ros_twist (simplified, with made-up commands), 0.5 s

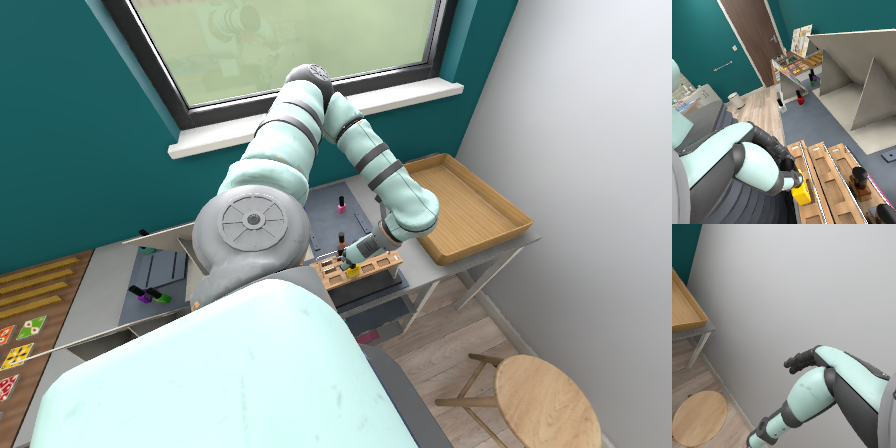R 494 -200 558, 0 0 -100, 100 0 0, 81, tips 13 -10 103, 18 89 104, 3 90 105. L 218 311 201, -1 35 -94, 100 8 2, 12, tips 14 -26 105, 17 -50 106, 4 -51 105. Base. Head 60 48. Camera 65 69 673, 29 58 -76, 86 -50 -6

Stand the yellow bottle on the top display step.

right_twist: {linear: {x: 0.001, y: 0.000, z: 0.000}, angular: {x: 0.00, y: 0.00, z: 0.00}}
right_gripper: {position: 0.081}
right_thumb: {thumb_x: 0.000, thumb_y: 0.000, thumb_z: 0.000}
right_index: {index_x: 0.000, index_y: 0.000, index_z: 0.000}
right_middle: {middle_x: 0.000, middle_y: 0.000, middle_z: 0.000}
left_twist: {linear: {x: 0.004, y: 0.003, z: 0.000}, angular: {x: 0.10, y: 0.07, z: 0.02}}
left_gripper: {position: 0.000}
left_thumb: {thumb_x: 0.000, thumb_y: 0.000, thumb_z: 0.000}
left_index: {index_x: 0.000, index_y: 0.000, index_z: 0.000}
left_middle: {middle_x: 0.000, middle_y: 0.000, middle_z: 0.000}
cmd_vel: {linear: {x: 0.000, y: 0.000}, angular: {z: 0.000}}
head: {pan: 0.00, tilt: 0.00}
